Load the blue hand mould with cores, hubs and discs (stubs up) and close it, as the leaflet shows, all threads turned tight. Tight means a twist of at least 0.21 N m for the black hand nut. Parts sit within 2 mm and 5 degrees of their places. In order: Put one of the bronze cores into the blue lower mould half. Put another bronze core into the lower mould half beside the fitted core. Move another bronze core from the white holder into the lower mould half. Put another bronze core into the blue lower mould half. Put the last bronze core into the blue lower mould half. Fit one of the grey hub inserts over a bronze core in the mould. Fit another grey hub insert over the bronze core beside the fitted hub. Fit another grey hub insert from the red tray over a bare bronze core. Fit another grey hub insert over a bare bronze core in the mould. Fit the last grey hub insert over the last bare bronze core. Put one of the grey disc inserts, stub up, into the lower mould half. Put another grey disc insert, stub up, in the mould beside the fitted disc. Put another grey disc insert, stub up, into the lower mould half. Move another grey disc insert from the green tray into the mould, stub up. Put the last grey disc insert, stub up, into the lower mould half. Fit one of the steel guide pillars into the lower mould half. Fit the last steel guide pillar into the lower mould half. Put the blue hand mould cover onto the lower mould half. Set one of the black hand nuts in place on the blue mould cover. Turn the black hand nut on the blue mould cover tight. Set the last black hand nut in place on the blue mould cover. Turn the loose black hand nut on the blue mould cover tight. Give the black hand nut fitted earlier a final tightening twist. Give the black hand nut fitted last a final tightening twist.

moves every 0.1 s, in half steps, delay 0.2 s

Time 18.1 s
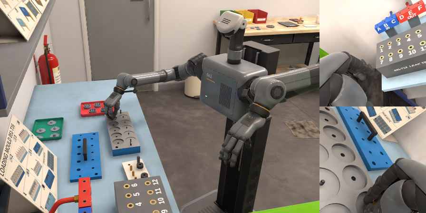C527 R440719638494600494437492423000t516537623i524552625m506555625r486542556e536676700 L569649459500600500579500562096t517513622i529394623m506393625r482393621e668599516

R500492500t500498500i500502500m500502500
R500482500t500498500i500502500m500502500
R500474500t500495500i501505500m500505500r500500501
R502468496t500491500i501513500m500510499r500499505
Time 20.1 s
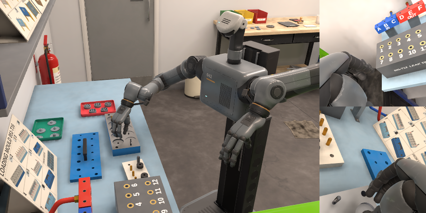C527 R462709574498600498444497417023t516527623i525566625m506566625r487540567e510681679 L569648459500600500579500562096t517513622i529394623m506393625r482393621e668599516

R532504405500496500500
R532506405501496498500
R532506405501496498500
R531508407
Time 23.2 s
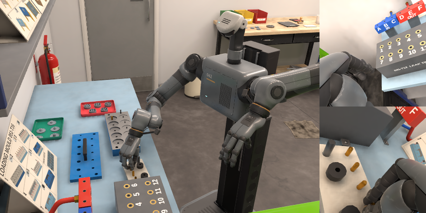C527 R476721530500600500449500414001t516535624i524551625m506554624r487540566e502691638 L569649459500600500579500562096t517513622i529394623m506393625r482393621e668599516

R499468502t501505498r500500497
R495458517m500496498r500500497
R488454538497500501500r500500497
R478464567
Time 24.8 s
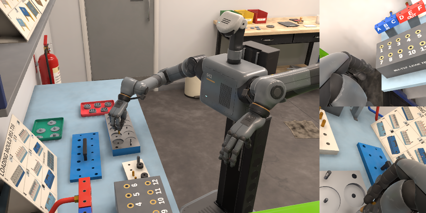C527 R455707592497600495448494415000t517537623i524552624m506554624r486543556e515677688 L569648459500600500579500562096t517513622i529394623m506393625r482393621e668599516

R465502601497500501500m500496498
R469508593t501507498m500495498
R473514578500502500500i500496499
R482522547t501508498
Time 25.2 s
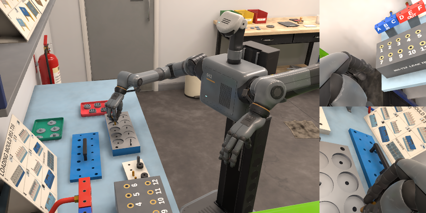C527 R447708615496600493448492415000t517537623i524552624m506554624r486543556e526672697 L569648459500600500579500562096t517513622i529394623m506393625r482393621e668599516

R492524518m500494497
R500516504t500507498m500495498
Rt500505498i500497499m500496498
R500500500
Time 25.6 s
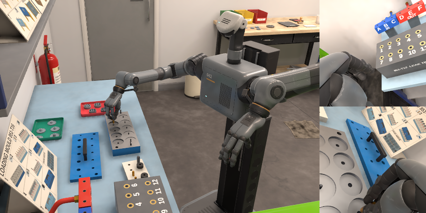C527 R444712624496600493447492416000t517537623i524552624m506554624r486543556e530672699 L569648459500600500579500562096t517513622i529394623m506393625r482393621e668599516

hold
hold
R498504499502500501500
R496506498506500501500
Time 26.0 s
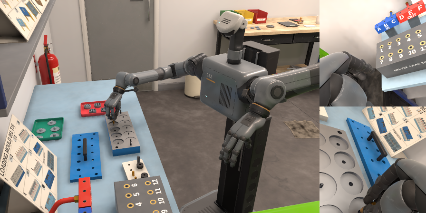C527 R444713624496600493447492416000t517536623i524552624m506554624r486543556e530672699 L569648459500600500579500562096t517513622i529394623m506393625r482393621e668599516

R498508499
R501510498
R500510500
R500510500
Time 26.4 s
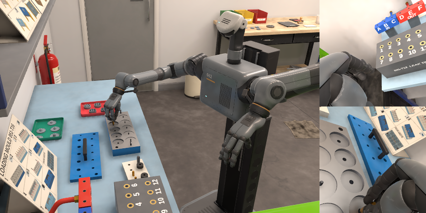C527 R444714624496600496447494415000t517536623i524552624m506554624r486543556e529671699 L569649459500600500579500562096t517513622i529394623m506393625r482393621e668599516

R500510500
R500510500
R501510498
R500510500
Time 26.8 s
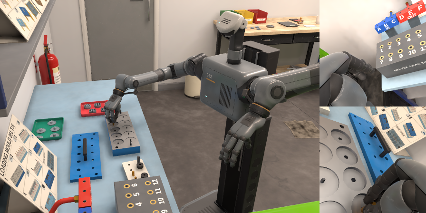C527 R444716624495600496447494415000t517536623i524552624m506554624r486543556e529672699 L569648459500600500579500562096t517513622i529394623m506393625r482393621e668599516

R500510500
R500510500
hold
hold
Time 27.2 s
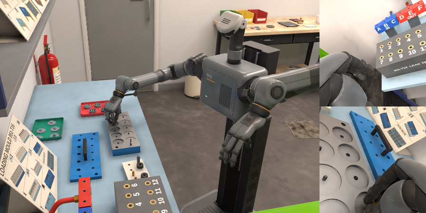C527 R444719623496600496447494415000t517536623i524552624m506554624r486543556e529673698 L569648459500600500579500562096t517513622i529394623m506393625r482393621e668599516

hold
Rt500503499i500499499m500498499
R500498500t500501500i500499500m500499500
Rt500499500i500501500m500501500
R500496500t500498500i500502500m500502500
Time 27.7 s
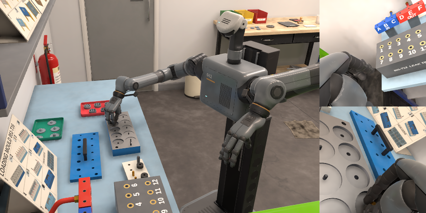C527 R444719623496600496447494415001t517536623i524552624m506554624r486543556e529673698 L569649459500600500579500562096t517513622i529394623m506393625r482393621e668599516

R502490501t500498500i500503500m500503500
R502482501t500497500i500503500m500503500
R500476500t500492500i501512500m500510500r500499504
R502470496t500493500r500498506
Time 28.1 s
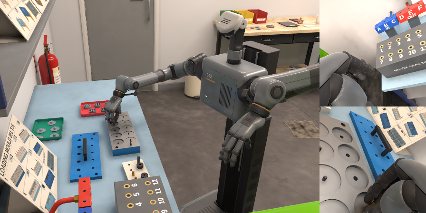C527 R444718624495600496447494415006t517534623i524554624m506557624r486543556e529673699 L569649459500600500579500562096t517513622i529394623m506393625r482393621e668599516

R506462481t500496500r500498508
R514460462m500502500
R524474434500502500500r500500504
R532492409501504498500
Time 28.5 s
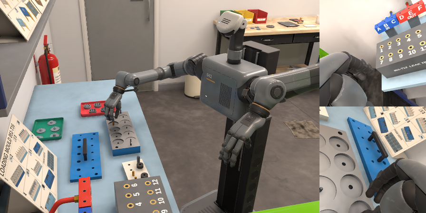C527 R445710621495600496447494415022t517527623i525565624m506566624r487540563e528671699 L569648459500600500579500562096t517513622i529394623m506393625r482393621e668599516

R534500399
R534500399501502498500r500500501
R535500399
R534500401500502500500
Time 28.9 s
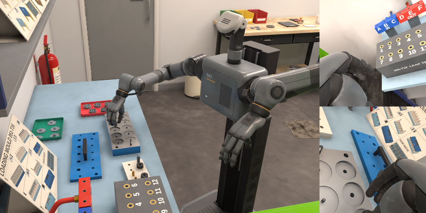C527 R452708601496600497445496416022t517527623i525566624m506566624r487541566e521672695 L569649459500600500579500562096t517513622i529394623m506393625r482393621e668599516

R535500399500504500500
R535500399
R535500399501502498500
R535500399501502498500
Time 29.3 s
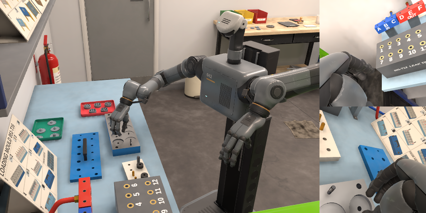C527 R460708579497600498443497418022t517527623i525566624m506566624r487540567e511678683 L569648459500600500579500562096t517513622i529394623m506393625r482393621e668599516

R535500399501504498500
R536500402
R536502402498502499500
R535504399498502499500
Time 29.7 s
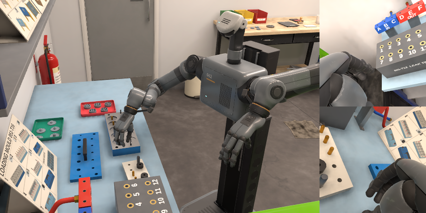C527 R467708556498600499442499419022t517527623i525566624m506566624r487540567e502684664 L569648459500600500579500562096t517513622i529394623m506393625r482393621e668599516

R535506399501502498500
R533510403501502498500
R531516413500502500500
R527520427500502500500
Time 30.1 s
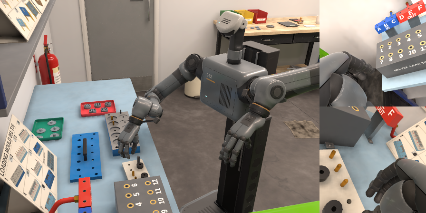C527 R475709534500600500440500420022t517527623i525566624m506566624r487540567e499688643 L569648459500600500579500562096t517513622i529394623m506393625r482393621e668599516

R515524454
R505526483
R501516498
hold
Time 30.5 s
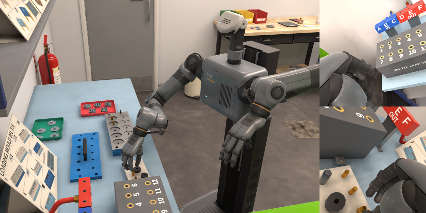C527 R480714520500600501439501420022t517527623i525566624m506566624r487540567e500688628 L569649459500600500579500562096t517513622i529394623m506393625r482393621e668599516

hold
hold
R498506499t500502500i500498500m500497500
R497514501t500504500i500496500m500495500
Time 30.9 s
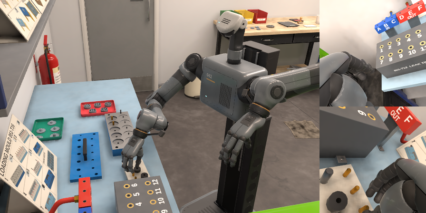C527 R480716521500600500439500420022t517527623i525566624m506566624r487540567e501689628 L569649459500600500579500562096t517513622i529394623m506393625r482393621e668599516

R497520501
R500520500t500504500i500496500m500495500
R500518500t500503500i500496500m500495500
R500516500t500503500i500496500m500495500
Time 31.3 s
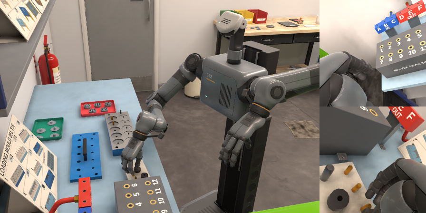C527 R479719520500600500439500420014t517531623i525562624m506562624r487540567e501690628 L569648459500600500579500562096t517513622i529394623m506393625r482393621e668599516

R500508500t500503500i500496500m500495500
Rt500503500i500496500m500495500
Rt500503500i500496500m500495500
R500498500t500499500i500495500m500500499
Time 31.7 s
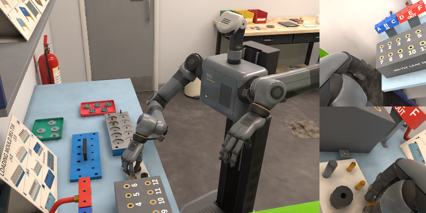C527 R480721520500600500439500420006t517535623i524558624m506556625r487540567e502691629 L569649459500600500579500562096t517513622i529394623m506393625r482393621e668599516

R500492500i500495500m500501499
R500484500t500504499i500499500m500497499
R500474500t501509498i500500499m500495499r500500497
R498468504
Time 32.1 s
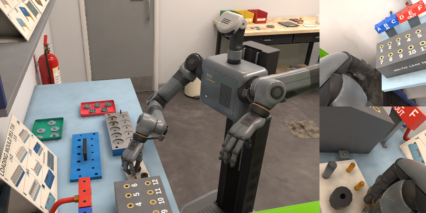C527 R480720520500600500439500420004t517534624i524553625m506555624r487540567e502691629 L569649459500600500579500562096t517513622i529394623m506393625r482393621e668599516

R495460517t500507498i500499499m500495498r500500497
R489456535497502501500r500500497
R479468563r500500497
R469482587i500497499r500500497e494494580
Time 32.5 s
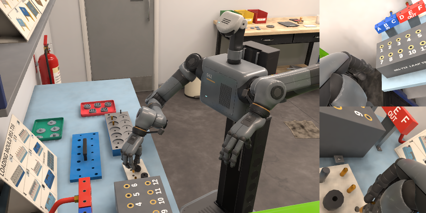C527 R479713523500600500439499421001t518537623i524554624m506554625r487541563e500689629 L569649459500600500579500562096t517513622i529394623m506393625r482393621e668599516

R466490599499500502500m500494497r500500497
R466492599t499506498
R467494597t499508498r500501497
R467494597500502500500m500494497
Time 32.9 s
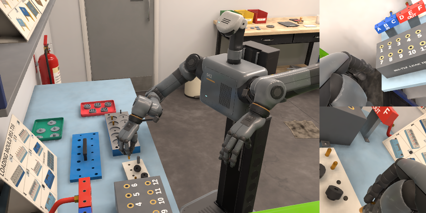C527 R472709542498600498439497421000t518537623i524554624m506554625r487541560e500688645 L569648459500600500579500562096t517513622i529394623m506393625r482393621e668599516

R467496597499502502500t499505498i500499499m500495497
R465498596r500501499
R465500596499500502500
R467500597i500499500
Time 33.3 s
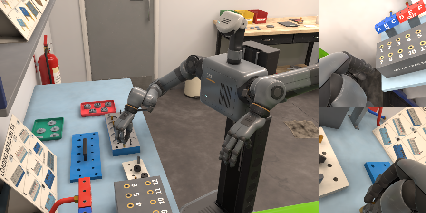C527 R464708563497600497438496422000t518537623i524554624m506554625r487542557e504685665 L569649459500600500579500562096t517513622i529394623m506393625r482393621e668599516

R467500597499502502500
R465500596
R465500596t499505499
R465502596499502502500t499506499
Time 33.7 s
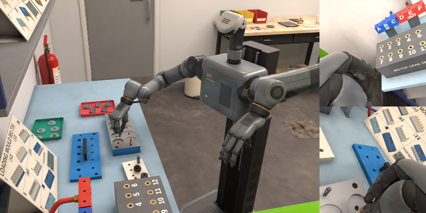C527 R457708585496600496437494422000t518537623i524554624m506554624r486542557e512679683 L569649459500600500579500562096t517513622i529394623m506393625r482393621e668599516

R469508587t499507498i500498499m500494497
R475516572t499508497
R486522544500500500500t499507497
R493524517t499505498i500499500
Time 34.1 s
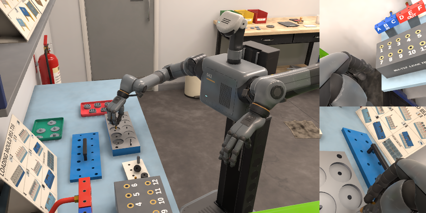C527 R450709605495600495437493423000t518537623i524554624m506554624r486542557e522673695 L569648459500600500579500562096t517513622i529394623m506393625r482393621e668599516

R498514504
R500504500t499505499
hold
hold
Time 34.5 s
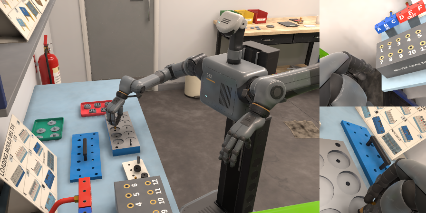C527 R448713609495600495437493423000t517537623i524554624m506554624r486542557e525673697 L569649459500600500579500562096t517513622i529394623m506393625r482393621e668599516

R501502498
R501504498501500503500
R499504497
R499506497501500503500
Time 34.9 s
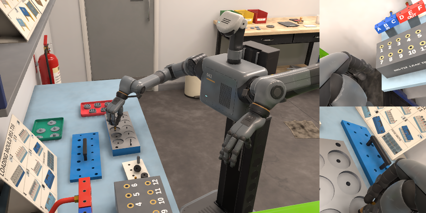C527 R448713609495600495437493423001t517536623i524554624m506553624r486542557e525673696 L569648459500600500579500562096t517513622i529394623m506393625r482393621e668599516

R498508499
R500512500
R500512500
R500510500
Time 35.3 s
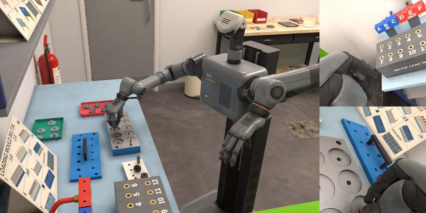C527 R448715609493600496437492423001t517536623i524554624m506553624r486542557e525674696 L569649459500600500579500562096t517513622i529394623m506393625r482393621e668599516

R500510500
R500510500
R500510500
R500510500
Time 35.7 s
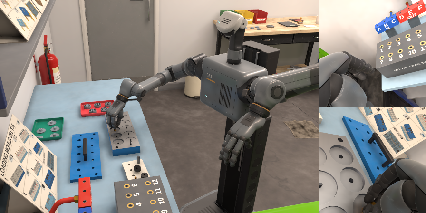C527 R448717609493600496437492423001t517536623i524554624m506553624r486542557e526675696 L569649459500600500579500562096t517513622i529394623m506393625r482393621e668599516

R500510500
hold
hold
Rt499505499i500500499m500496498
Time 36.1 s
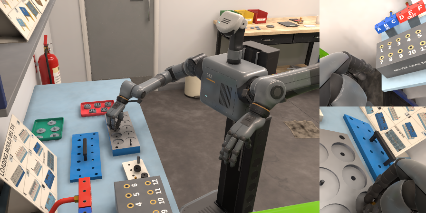C527 R448719609493600496437492423000t517536623i524554624m506553624r486542557e526675696 L569648459500600500579500562096t517513622i529394623m506393625r482393621e668599516

R500500500t500502499i500500499m500498499
Rt500499500i500501500m500501500
R500496500t500498500i500501501m500501500
R500490500t500498500i500502501m500502500
R500482500t500498500i500503500m500502500
R500476500t500495500i501507500m500508500r500499502
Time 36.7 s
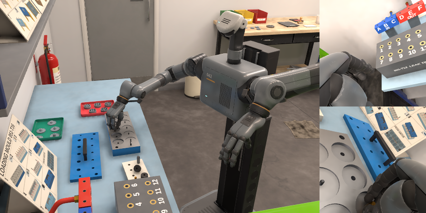C527 R448719609493600496437492423003t517535623i524555624m506555625r486542557e526675696 L569649459500600500579500562096t517513622i529394623m506393625r482393621e668599516

R501470498t500493500i501509500m500510500r500499505
R506464487500496500500t500495500i501508500r500498506
R511462470500492500500r500499506
R521474441501484498500r500499505
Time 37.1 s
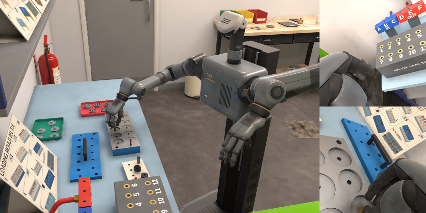C527 R448714608493600496437492423015t517530623i525561624m506562625r487541559e525674696 L569648459500600500579500562096t517513622i529394623m506393625r482393621e668599516

R529490417501476498500i500501501
R532498405501472498500r500500502
R534498401501472498500
R536500402501474498500
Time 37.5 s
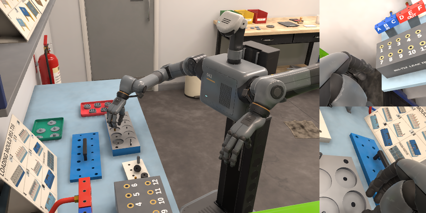C527 R452708596494600496447493416022t517528623i525566624m506566625r487540565e518672692 L569648459500600500579500562096t517513622i529394623m506393625r482393621e668599516

R535500404501474498500
R535498404501472498500
R535498404501472498500
R535500404501472498500
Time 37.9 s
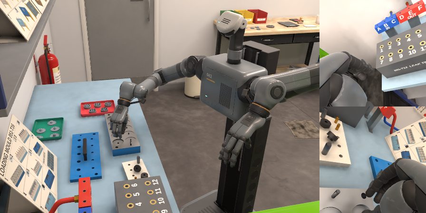C527 R460708575496600496465495406022t517528623i525566625m506566625r487540566e506675680 L569648459500600500579500562096t517513622i529394623m506393625r482393621e668599516

R534500401501472498500
R534500401503474499500
R535500404502474501500
R535502404500472500500
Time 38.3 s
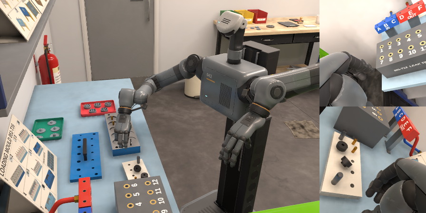C527 R468708553499600497487497401022t517528623i525566625m506566625r487540566e497678662 L569648459500600500579500562096t517513622i529394623m506393625r482393621e668599516

R535504404501472498500
R533506403501474498500
R532508405500474500500
R530514419502478501500
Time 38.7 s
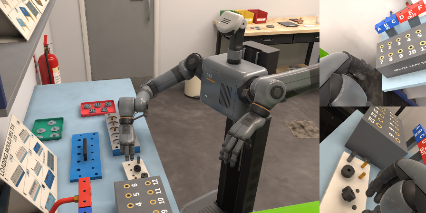C527 R476709531500600499508499400022t517528623i525566625m506566625r487540566e492678641 L569648459500600500579500562096t517513622i529394623m506393625r482393621e668599516

R522522438502482501500
R513526464
R504524486497498501500
R500514500
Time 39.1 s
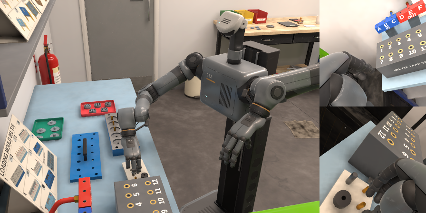C527 R482712513500600501525501403022t517528623i525566625m506566625r487540566e492676622 L569649459500600500579500562096t517513622i529394623m506393625r482393621e668599516

hold
R500500500500500500500
hold
R500500500
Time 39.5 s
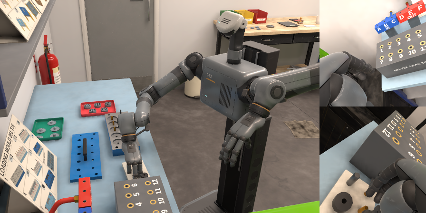C527 R483716512500600500526500404022t517528623i525566625m506566625r487540566e493677621 L569648459500600500579500562096t517513622i529394623m506393625r482393621e668599516

Rt500502500i500496500m500497500
R499506502t500504500i499494500m500495500
R501512503i499493499m500495500
R501518503t500504500i499493499m500495500
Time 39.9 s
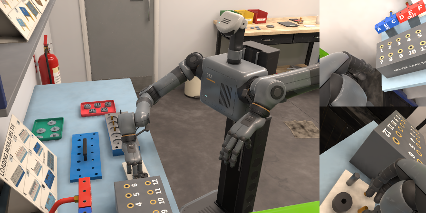C527 R483716511500600500527500404021t517528623i525565625m506565625r487540566e493677621 L569649459500600500579500562096t517513622i529394623m506393625r482393621e668599516

R500520500t500504500i499494500m500495500
R500518500m500495500
R500514500t499504500i500495500m500495500
Rt499504500i500495500m500495500
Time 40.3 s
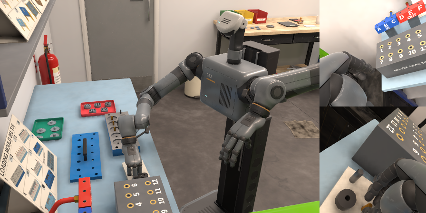C527 R483719512500600500526500404009t517533623i524557625m506559625r487540566e494678621 L569649459500600500579500562096t517513622i529394623m506393625r482393621e668599516

Rt500502500m500495500
Rt501503499i500498499m500498499
Rt501507497i500497497m500497497r500500498
R499494502t501511496i500496497m500496496r500500497
